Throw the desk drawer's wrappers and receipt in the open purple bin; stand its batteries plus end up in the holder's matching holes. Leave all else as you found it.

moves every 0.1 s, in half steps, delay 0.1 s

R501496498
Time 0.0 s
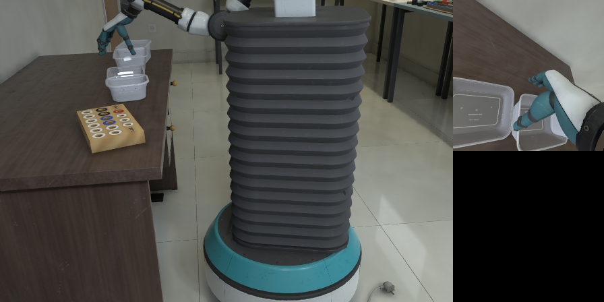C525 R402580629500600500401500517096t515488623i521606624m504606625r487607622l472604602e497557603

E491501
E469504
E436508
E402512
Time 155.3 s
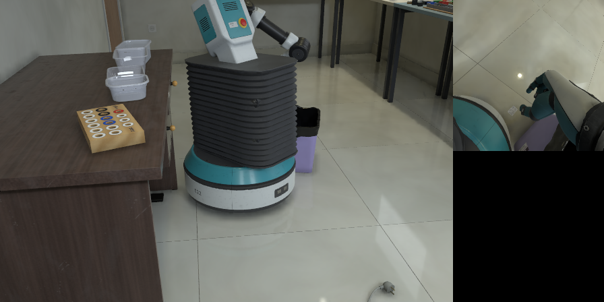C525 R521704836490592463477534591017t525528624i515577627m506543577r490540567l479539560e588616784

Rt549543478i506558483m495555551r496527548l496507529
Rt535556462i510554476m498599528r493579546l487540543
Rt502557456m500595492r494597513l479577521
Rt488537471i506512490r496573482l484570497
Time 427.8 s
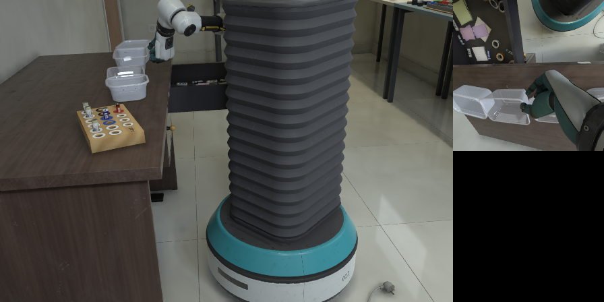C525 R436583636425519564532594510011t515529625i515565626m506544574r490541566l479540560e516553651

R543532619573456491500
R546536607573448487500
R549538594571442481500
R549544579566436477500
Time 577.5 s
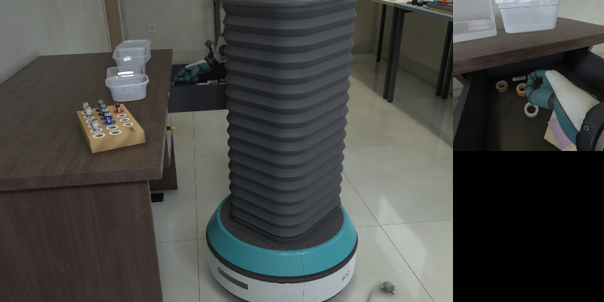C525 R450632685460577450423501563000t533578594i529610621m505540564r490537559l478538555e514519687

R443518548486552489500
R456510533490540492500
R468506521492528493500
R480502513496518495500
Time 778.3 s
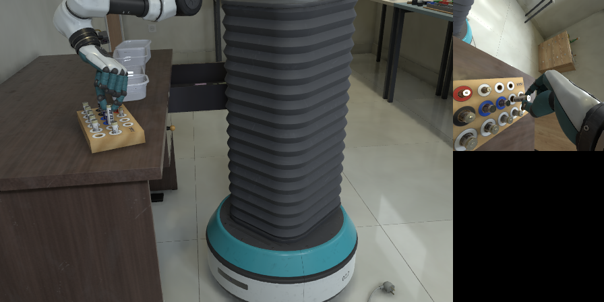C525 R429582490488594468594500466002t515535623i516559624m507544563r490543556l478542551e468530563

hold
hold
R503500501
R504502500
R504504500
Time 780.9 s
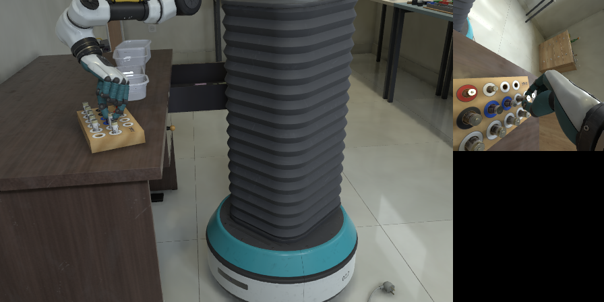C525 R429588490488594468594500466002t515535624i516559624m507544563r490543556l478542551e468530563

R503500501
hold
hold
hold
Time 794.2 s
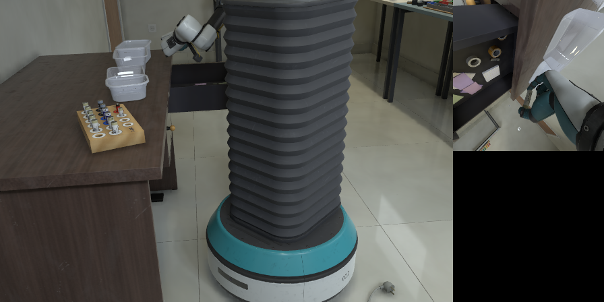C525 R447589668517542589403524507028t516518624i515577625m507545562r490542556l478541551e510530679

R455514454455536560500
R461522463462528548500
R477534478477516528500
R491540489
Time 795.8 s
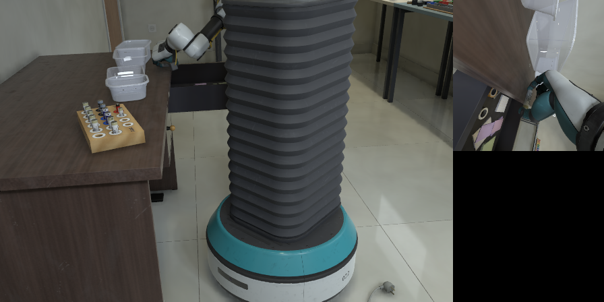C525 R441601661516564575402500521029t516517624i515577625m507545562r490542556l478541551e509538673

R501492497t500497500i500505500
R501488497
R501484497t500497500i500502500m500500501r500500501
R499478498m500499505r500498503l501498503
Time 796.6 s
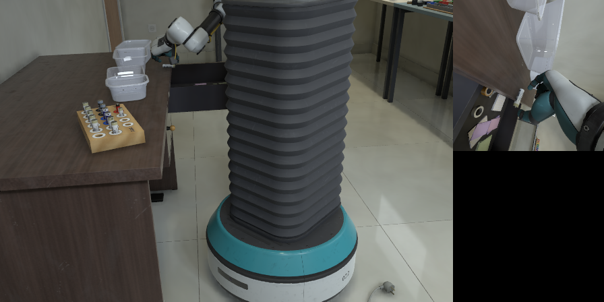C525 R441592661516564575402500520036t516512624i515582625m507544570r490541561l478540556e506532678

R525460506531470462500
R527470507544458447500m500500502r500500502
R526476508548452441500r500500502l501500502
R519482507552450439500r500500502
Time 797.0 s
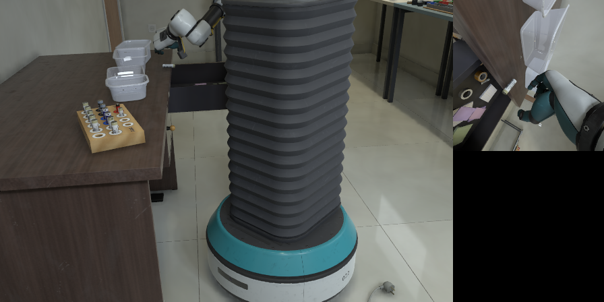C525 R445586663512543590403524502035t516512624i515582625m507543574r490540564l478539557e509532678

R517484508554450439500r500500502
R513486505556452435500l500500501
R513486505556454435500
R512488503558456434500
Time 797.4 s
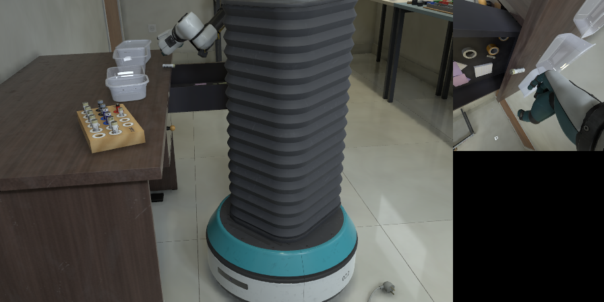C525 R447582665491507599423563489036t516512624i515582625m507544574r490540566l479539559e517535675

R513490505558460434500
R512494503560462434500
R512498503561462431500
R512504501561464431500
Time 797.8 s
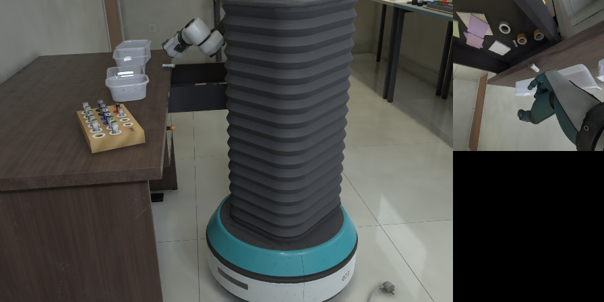C525 R449580666462479590460591504036t516512624i515582625m507544574r490540566l478539559e524537672

R512508501562466428500
R511512500562466428500
R509514496562466428500
R509518496563468430500
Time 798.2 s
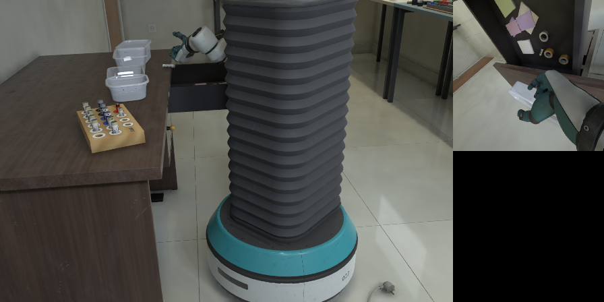C525 R450582666431473567500592538036t516512624i515582625m507544574r490540566l478539559e530537669

R508520494563468430500
R507522492564470432500
R507524490565470431500
R504524489564470434500
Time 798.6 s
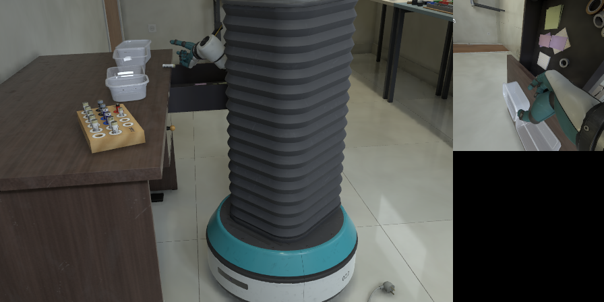C525 R450587664409487540525561575036t516512624i515582625m507544574r490540566l478539559e534538666

R504522489561472440500
R504520489552478450500
R504518489543482459500
R502512490531486471500
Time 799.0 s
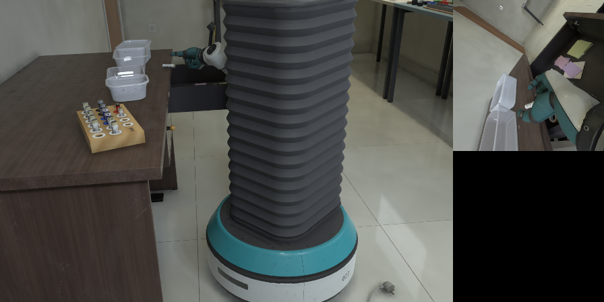C525 R451593661404514523525514596036t516512624i515582625m507544574r490540566l478539559e536538665

R502506495521490479500
R501502497513494490500
hold
hold
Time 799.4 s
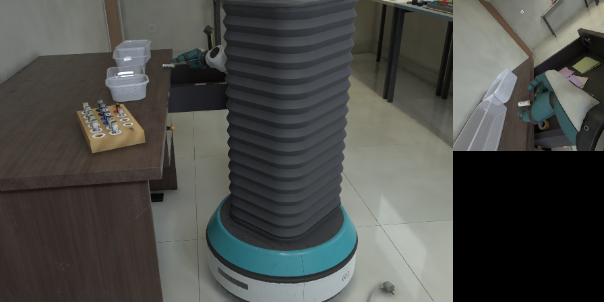C525 R451595661404521520521502598036t516512624i515582625m507544574r490540566l478539559e536538665

hold
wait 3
R488504503500498500500t499512500i500488500
R478514510500496500500
R476518511t500511500i500488500
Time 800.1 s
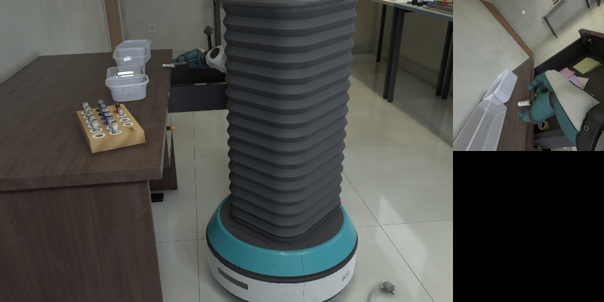C525 R450595661404520519520502598026t515518624i515575625m507544574r490540566l478539559e534539665

R483518506t500502500i500495500
R490518502t500502500i500496500
R494518501t500503500
R497516499t500501500i500499500
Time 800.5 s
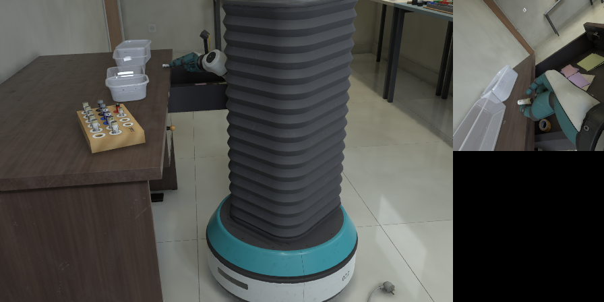C525 R447600663404520518519502598015t515525624i515567625m507544574r490540566l478539559e531541664

R499510498t500504499i500495499m500500499
R499506498t500500499i500499500m499500500
R499500498t500504499i500496499
Rt500507499i501493498m500500497r500500497l501500498
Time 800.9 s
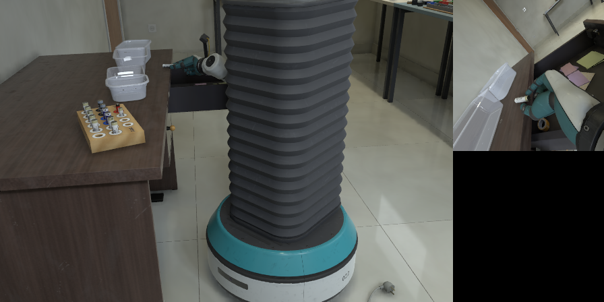C525 R446602663404520518519502598011t515527623i515564625m506544574r490540566l478539559e531542663

Rt501510498i502490497
Rt500498501i500505501m500500501r500500501l500500501
Rt500495502i499508502m500500502
Rt499494502i498508502m500500502
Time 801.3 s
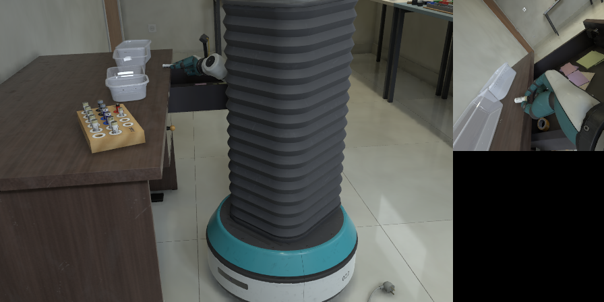C525 R446602663404521518519502598007t515531623i516562625m506544573r490540565l479539559e531541664

Rt499504501i499498501m500500501
Rt499507500i500495500
Rt500508499i501492499
Rt500507499i501493499
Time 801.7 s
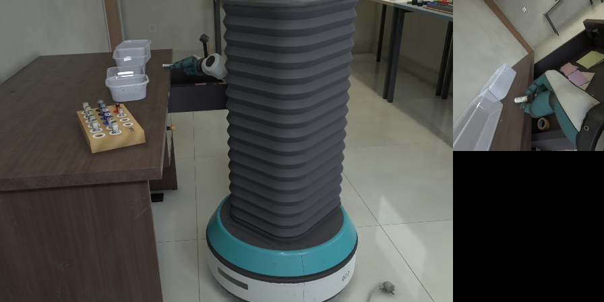C525 R446602663404521518519502598004t515534625i515561626m506544574r490540566l478539560e531541664

Rt500503500i501496500
Rt500504499i501496499l500500499
Rt500509497i501492497m500500497r500500497l501500498
Rt500512496i501489496l501500497
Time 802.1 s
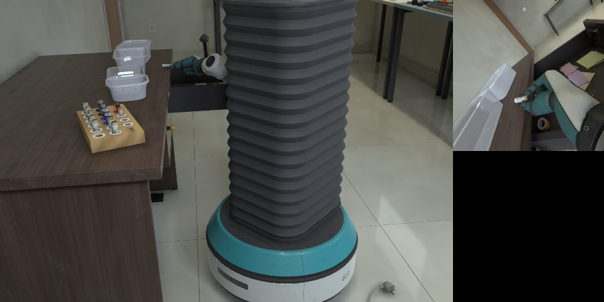C525 R446602663404521518519502598002t516535625i516560626m506544574r490540565l479539559e531541664

Rm500500497r500500497
Rt500507498i501493498m500500497r500500497l501500497
Rt500504499i501496499m500500497r500500497
Rm500500497r500500497l500500498
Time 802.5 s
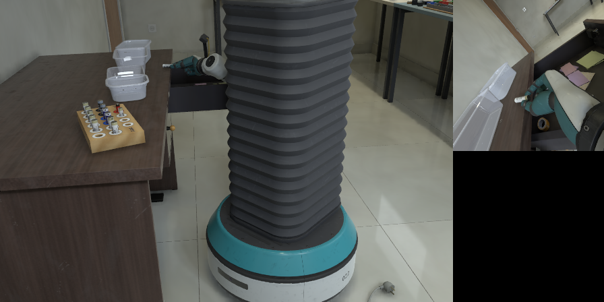C525 R446602663404521518519502598002t516535625i516560626m506544569r490540561l479539555e531541664

Rm500500497r500501498l500501499
R501496497t500505498
R501480497
R500460496501498502500
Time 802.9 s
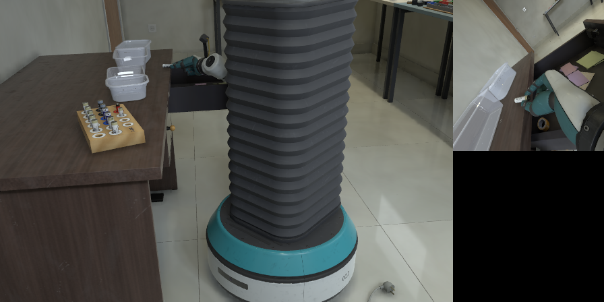C525 R447600663404521518519502598002t515535624i516560626m506544567r491541559l479540554e531541664

R489438476494498520500
R478424451486498541500
R465416426479496560500
R458414411476492568500
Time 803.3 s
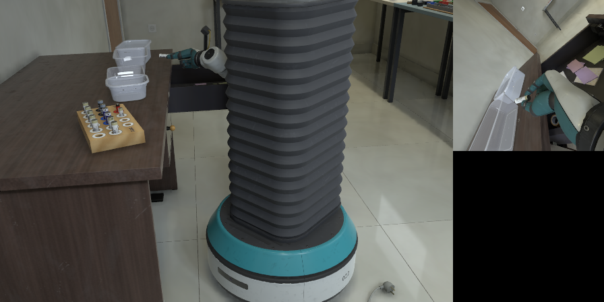C525 R443587655401500516515514598002t515535624i516560626m506544567r491541559l479540554e530541664

R454416407471486568500t501505499i500495498
R451418406469482567500
R452418403468478565500
R453418400467474563500
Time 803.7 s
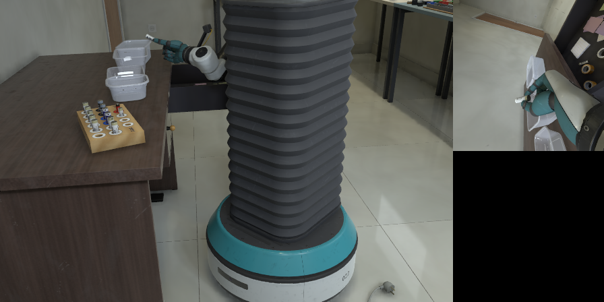C525 R434570637409459510494536593002t515535624i516560625m506544567r491541559l479540554e524548656

R454418398466470561500
R454418398466466557500t501506498i501494498
R455416395467464554500t501507498i501493498m500500499r499501499l500500499
R457416394468462552500t501509498i501492498m500500498r499501498l500501498
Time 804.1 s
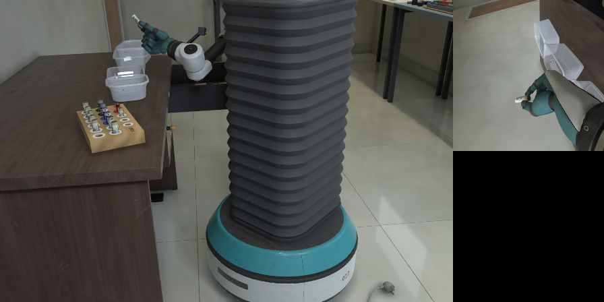C525 R425551615433426506454547575002t516535624i516560625m507544566r490541559l479541554e515554647

R457416394469458549500t501510497i501491497m500501498
R459416394472456545500t501511497i501490497m500501498r500501498l500501498
R461412393473452543500i502489496
R462410390477452541500m500500498
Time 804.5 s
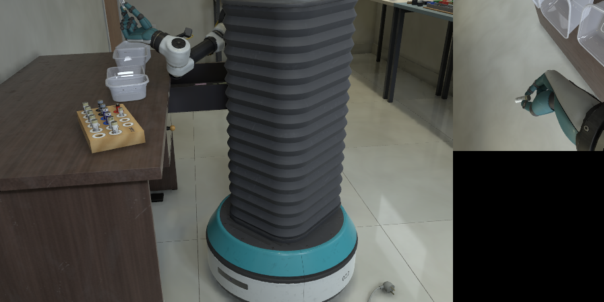C525 R418536597454411507425542552002t516535624i516559625m507545564r490542557l478542551e505559637

R462410392480452538500r500501499
R464410391482450534500
R466408390484450529500
R465406388488448527500
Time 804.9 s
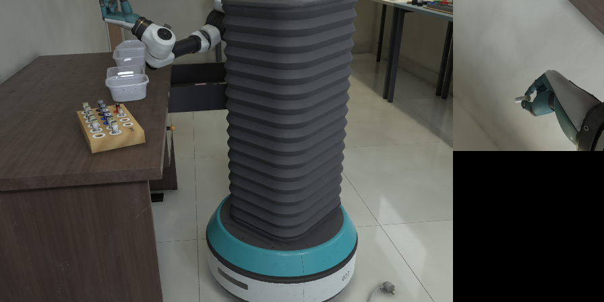C525 R412518576474404508405527519002t516535624i516559625m507545563r490543556l478542551e494560625

R467406388491450524500
R469406387494448520500
R473408387496450515500
R475406386496448511500
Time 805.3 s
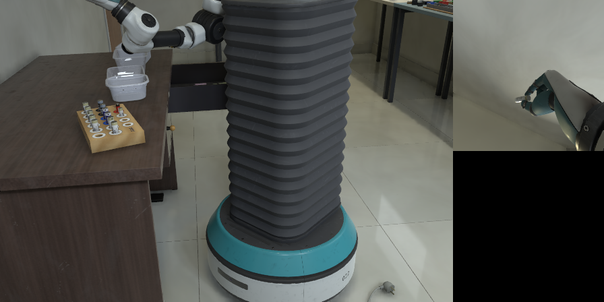C525 R406498552487401508403511480002t516535624i516559625m507545563r490543556l478542551e483558613

R478406387496448506500
R481406386494448501500
R487410383490446493500
R495412382486442484500
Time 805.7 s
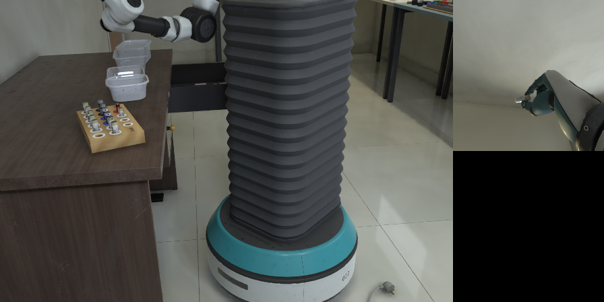C525 R402481530483402510416509447002t516535624i516559625m507545563r490543556l478542551e475553597

R503420389481440478500
R511428397479440472500
R513442413479444472500
R515454430482452475500
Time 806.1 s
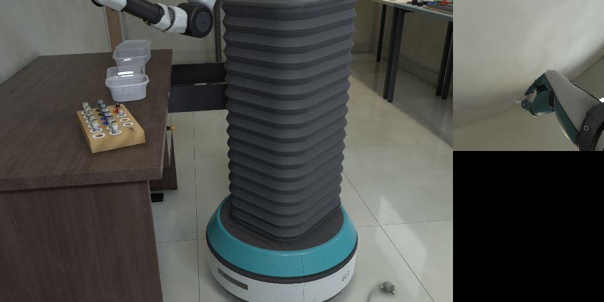C525 R402468511463408514443511419002t516535624i516559625m507545563r490543556l478542551e475547581

R512472458488470483500
R507486481495486494500t502510497i501492498
Rt501506498i500496499
Rt501505498i500496499m500500502r500499501l500499501
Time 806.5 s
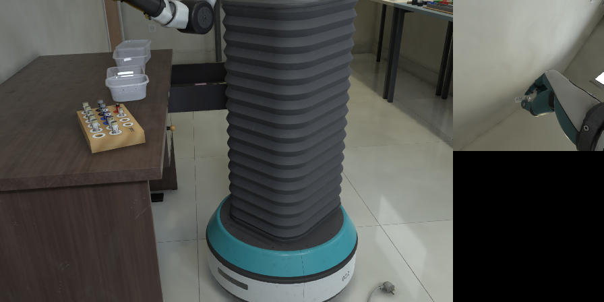C525 R403466507457411513452510413002t516535624i516560625m507545563r490543556l478542551e475545577

Rm500499503r500499502
Rm500499503r500499502l501499502
Rt500504499r500500502
R507498501
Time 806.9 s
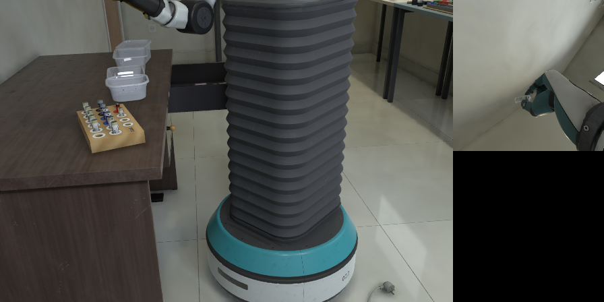C525 R403466507457411513452510413002t516535624i516560625m507544566r490542559l479541553e475545577

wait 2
R504496500
R504496500
hold
R505498496502498499500
R507504481509492496500
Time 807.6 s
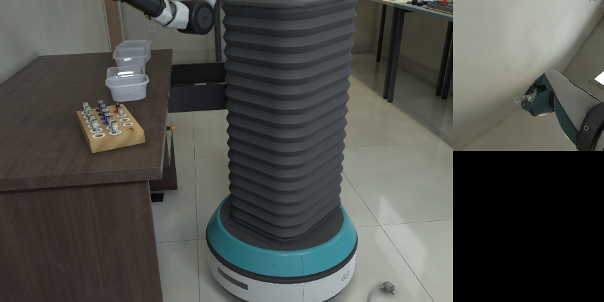C525 R403467508457411513452511413002t516535624i516560625m507544566r490542559l479541553e476545577

R510512465517486494500
R510518454524484494500
R509522452525482493500
R508526455525482491500
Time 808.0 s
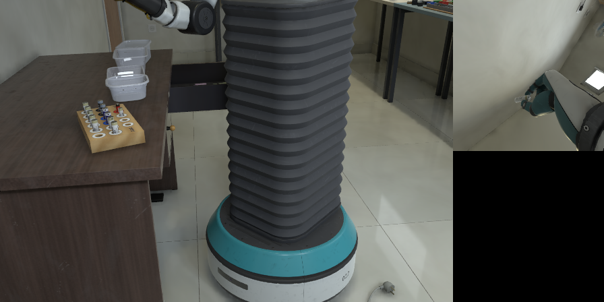C525 R404470499452412496462525411002t516535624i516560625m507544566r490542559l479541553e476546577

R510526458523484492500
R509522467517488494500
R509514476514490496500e512500488
R513506481510490498500e505500496
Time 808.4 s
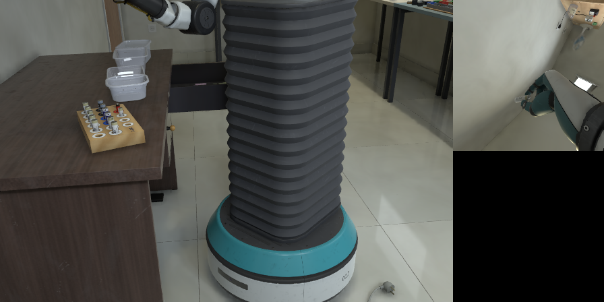C525 R405475492450416481471537412002t516535624i516560625m507544566r490542559l479541553e478546576

R513508481510490498500e487500510
R509516481514492496500e476500520
R506526475518490492500t500506498i501494498m500500501
R513530470521484493500t499507498i501492498m500501500r500500499
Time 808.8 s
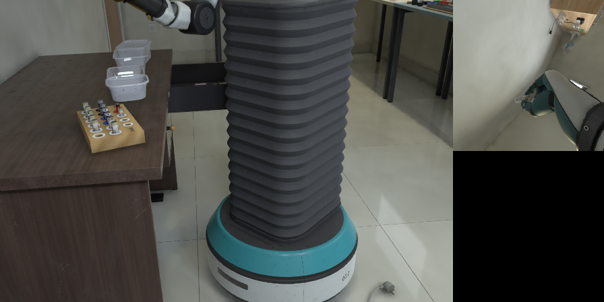C525 R406479488449419472477544413002t516535624i516560625m507544566r490542559l479541553e476546577

R520532467523482492500t500504499i501495499
R519540465519480483500t500504499
R510548469510476463500m500500501r500500501
R506562469502472442500
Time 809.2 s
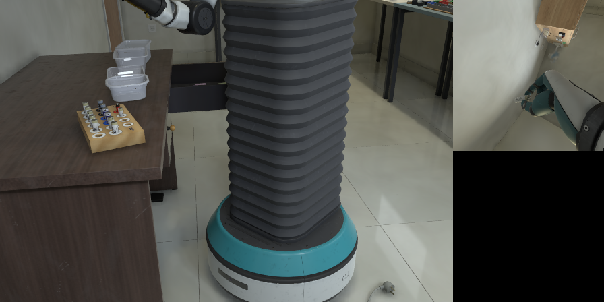C525 R409487481446428456492557418003t516535624i516560626m507545566r490542558l479541553e476546577

R504574470499472426500t500505499
R507582471499476415500t501506499i501493498
R509586472501480410500t501508498i501492497m500500499r500500499
R513588475504486406500i501491497m500500498r499501498l500501499
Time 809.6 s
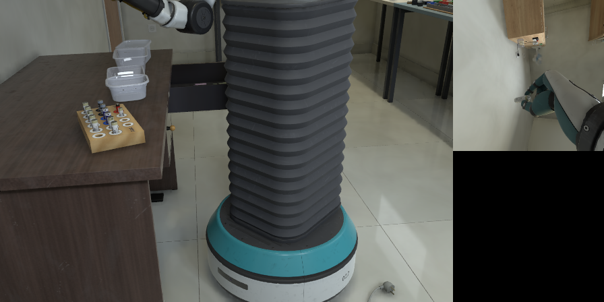C525 R409506474424467444539546421002t516535624i516560625m507545566r490542559l479541553e474544577

R513588481506492407500t500510497i501490497m500500497r499501497l500501498
R516588486508500406500t501511496i502489496
R517588490511508407500
R519588494514514408500
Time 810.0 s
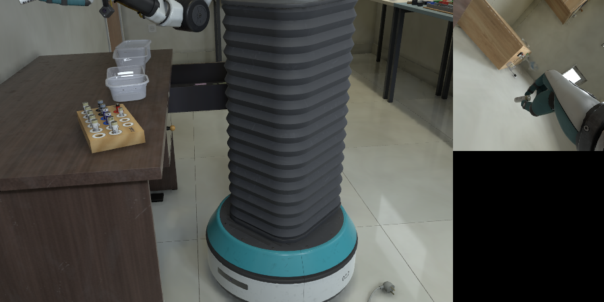C525 R411526470421520443561518423002t516535624i516559625m507545564r490543557l478542551e471542575

R522588499516520409500
R521588504520528412500
R523586507521534416500t500507498i500493498m500501499
R524588509522540418500t501509498i501492498
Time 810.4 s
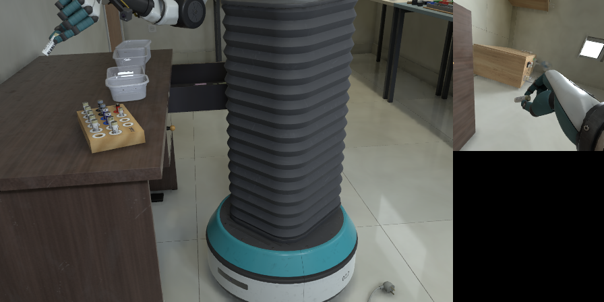C525 R414543471436564458553496415002t516535624i516559625m507545563r490543556l478542551e469539573

R525590513524546421500t501508498i501493498
R527592516526550427500t500506498i501494498m500499501
R526590519529552437500t500507498i501492498
R521588517524546450500t500509497i501491497
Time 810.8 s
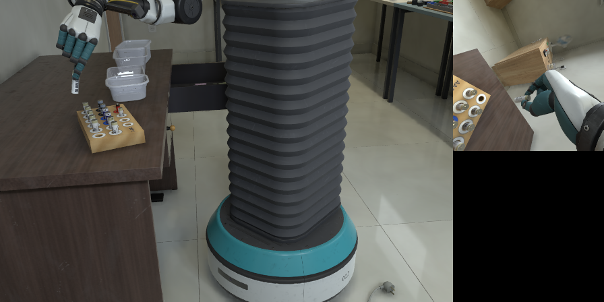C525 R421565475473596490516494401002t516535624i516559625m507545563r490543556l478542551e467536570

R514582511515532469500t501510497i501490497
R510570507508516483500t501509497i501492497m500501499
R506552504504506494500t501505499i501495499m500501500
R504530500i501496499m500500501r500500501l500500501
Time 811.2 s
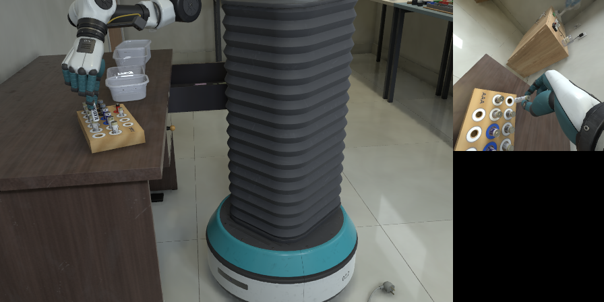C525 R423579477487599500501500400002t515535624i516559625m507545563r490543556l478542551e467535569

Rt501504499m499499503r500499502
Rl501499502
hold
hold
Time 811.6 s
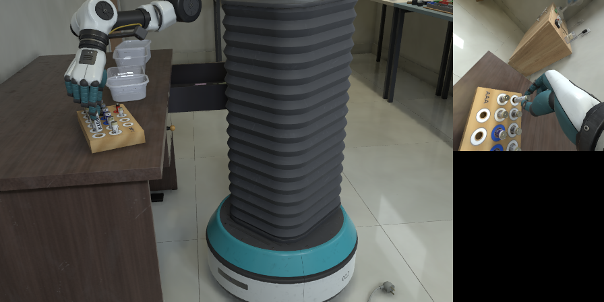C525 R423582477487599500500500400003t516534624i516560626m506544566r490542559l479541553e467535569

hold
hold
hold
R500496500
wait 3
R500500500
R499504498
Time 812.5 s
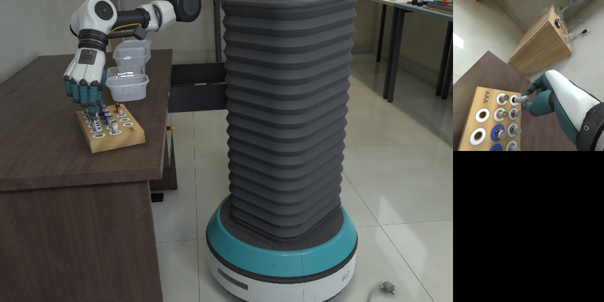C525 R423582477487599500500500400003t516534624i516560626m506544566r490542559l479541553e467535569

R498506496
R498504496
R501502497
R502500499
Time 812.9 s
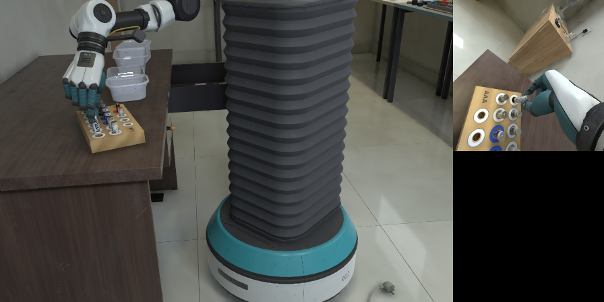C525 R422584477487599500500500400003t516534624i516560626m506544566r490542559l479541553e466534568

hold
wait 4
R504498500
R507498501
hold
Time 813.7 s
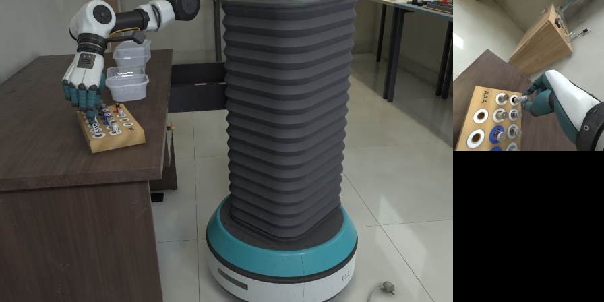C525 R423584477487599500500500400003t516534624i516560626m506544566r490542559l479541553e466534568

R504498500
R502500499
R502504499
R503506501
